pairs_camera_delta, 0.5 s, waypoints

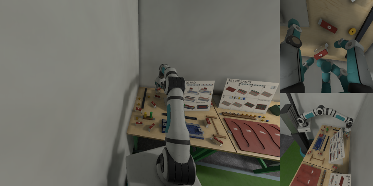R 204 -62 1045, -7 67 74, -63 -61 49, 80, tips 0 -107 138, 45 -15 146, -9 -13 117, 13 -18 90, -45 -15 147. Base. Camera 1574, 0 -72 -69

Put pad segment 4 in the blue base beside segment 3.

position x=+10 y=-21 z=+24 rotation rx=+1.1 ry=+0.9 rz=+1.7 grip=+1 thumb thumb_x=+0 thumb_y=+0 thumb_z=+0 index index_x=+0 index_y=+0 index_z=+0 middle middle_x=-1 middle_y=-2 middle_z=-4 ring ring_x=+0 ring_y=+1 ring_z=+3 little little_x=+0 little_y=+0 little_z=+0 | base forward=+0 left=+0 turn_left=+0.0
